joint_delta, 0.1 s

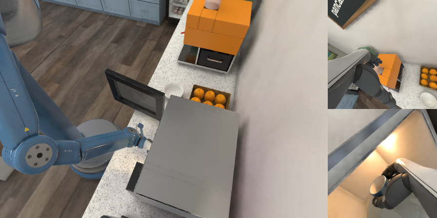R joints -15 42 -28 78 116 63 35, 526 -655 138, 96 -16 -22, -16 -99 -1, 70, tips 22 13 177, 29 103 178, 5 104 178, -18 104 173, -39 100 155. L joints 89 3 -66 78 48 -99 63, 820 -151 766, 0 0 -100, -100 0 0, 136, tips 22 16 175, 30 -149 177, 6 -149 178, -18 -150 173, -40 -147 146. Torso joints 854. Camera 280 -897 1017, 26 48 -84, 89 -45 2

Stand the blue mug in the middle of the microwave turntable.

R530507495468517476499485t500536495i499482497m501489498r501494498l500500500
